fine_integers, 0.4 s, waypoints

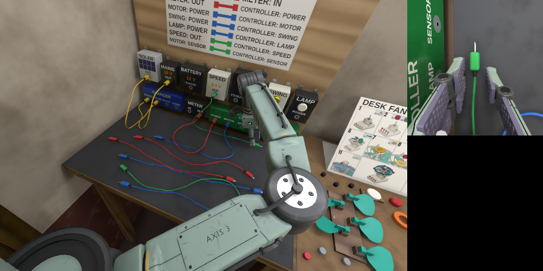R 826 -181 39, 14 -27 -95, -99 -1 -14, 26. Base. Camera 252 -152 523, 70 22 -68, 36 -93 8
82640,-18132,3870,21220,-21472,4389,2586,0,0,0

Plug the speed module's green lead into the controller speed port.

82905,-18554,2254,21233,-21468,4405,2587,-2,0,1
